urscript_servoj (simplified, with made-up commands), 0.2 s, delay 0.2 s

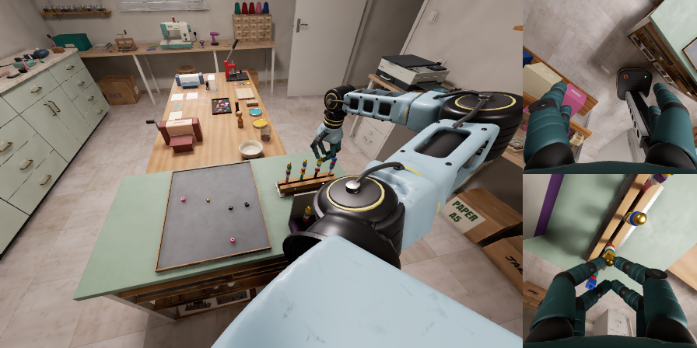R joints 67 119 -84 94 -82 75 163, 224 -649 158, -1 -3 -100, 99 -14 0, 8, tips 19 -12 130, 19 12 131, -19 8 129, -19 -5 129. L joints 123 70 -96 109 -71 110 -49, 403 318 359, 0 0 -100, 0 -100 0, 112, tips 19 66 131, 19 -66 131, -19 -66 131, -19 66 131. Torso joints 737. Base. Head -54 46. Camera 99 -67 618, 40 -57 -72, -81 -58 0
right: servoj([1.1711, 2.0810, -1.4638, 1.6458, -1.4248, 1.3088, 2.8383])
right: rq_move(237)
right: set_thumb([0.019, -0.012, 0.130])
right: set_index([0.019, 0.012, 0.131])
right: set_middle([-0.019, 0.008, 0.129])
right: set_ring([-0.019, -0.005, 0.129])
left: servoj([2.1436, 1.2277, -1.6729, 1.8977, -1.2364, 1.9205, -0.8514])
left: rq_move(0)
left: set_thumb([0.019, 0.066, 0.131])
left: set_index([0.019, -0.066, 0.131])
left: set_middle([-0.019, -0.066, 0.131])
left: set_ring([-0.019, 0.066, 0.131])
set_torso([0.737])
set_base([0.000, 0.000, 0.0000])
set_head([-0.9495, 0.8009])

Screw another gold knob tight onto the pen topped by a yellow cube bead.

right: servoj([1.1725, 2.0679, -1.4574, 1.6408, -1.4239, 1.3048, 2.4186])
right: rq_move(220)
right: set_thumb([0.019, -0.015, 0.130])
right: set_index([0.019, 0.016, 0.131])
right: set_middle([-0.019, 0.012, 0.129])
right: set_ring([-0.019, -0.009, 0.129])
left: servoj([2.1439, 1.2284, -1.6727, 1.8986, -1.2362, 1.9207, -0.8510])
